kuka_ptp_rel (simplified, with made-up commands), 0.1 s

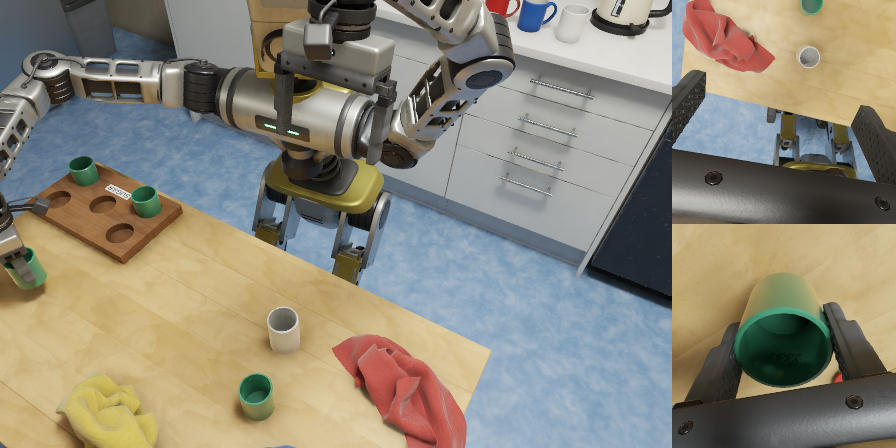R joints 110 60 -118 82 -79 81 -133, 483 -399 887, 0 0 -100, 47 88 0, 57. L joints 161 27 -119 61 -45 115 -153, 383 220 1322, 21 -2 -98, -9 -100 0, 110. Torso joints 337. Base. Camera 832 422 1691, -64 -27 -72, -40 92 1

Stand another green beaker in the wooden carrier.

R: PTP_REL {A1 1.46, A2 3.19, A3 0.05, A4 2.56, A5 -1.09, A6 1.28, A7 1.54}
R: GRIP(52.8)
